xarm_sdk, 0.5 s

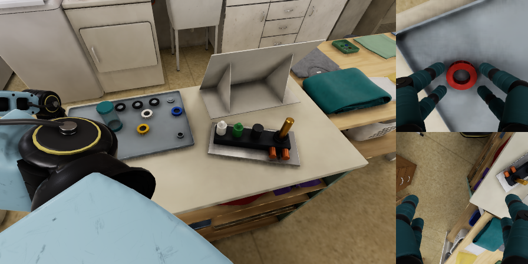R 540 -178 488, 0 0 -100, 0 100 0, 112, tips 19 -66 131, 19 66 131, -19 66 131, -19 -66 131. L 62 606 29, 0 -1 -100, 75 67 0, 44, tips 18 30 132, 19 -30 131, -19 -30 131, -19 31 131. Base. Head 46 52. Camera 104 57 597, 43 44 -79, 72 -69 0
right.set_servo_cartesian([540.5, -178.0, 487.9, -179.9, -0.1, -180.0])
right.set_gripper_position(850)
right.move_thumb(18.6, -65.8, 131.2)
right.move_index(18.6, 65.7, 131.2)
right.move_middle(-18.6, 65.7, 131.2)
right.move_ring(-18.6, -65.7, 131.2)
left.set_servo_cartesian([62.0, 605.7, 29.1, -179.9, 0.4, 131.7])
left.set_gripper_position(337)
left.move_thumb(18.3, 30.2, 131.5)
left.move_index(18.6, -30.3, 131.1)
left.move_middle(-18.6, -30.3, 130.9)
left.move_ring(-18.6, 30.7, 130.9)
base.move(0.0, 0.0, 0.0)
head.move(46.2, 52.0)

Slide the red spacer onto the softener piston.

right.set_servo_cartesian([540.3, -178.7, 487.9, -180.0, -0.1, -180.0])
left.set_servo_cartesian([61.5, 605.0, 20.5, -180.0, 0.2, 131.7])
left.set_gripper_position(66)
left.move_thumb(18.4, 12.0, 127.9)
left.move_index(18.6, -8.4, 126.3)
left.move_middle(-18.6, -8.2, 126.1)
left.move_ring(-18.6, 8.9, 126.0)
base.move(0.1, -0.1, 0.0)
head.move(46.1, 52.0)
